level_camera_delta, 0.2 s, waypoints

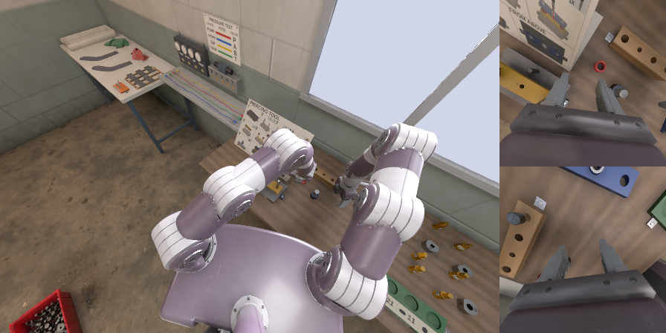R 422 791 331, 10 99 -9, 4 -10 -99, 60. L 237 769 447, 12 91 40, 94 2 -33, 52. Base. Camera 898, 0 84 55, 100 0 0

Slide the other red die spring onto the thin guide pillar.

R580520470505535505500 L555555510500501499501 B500500500
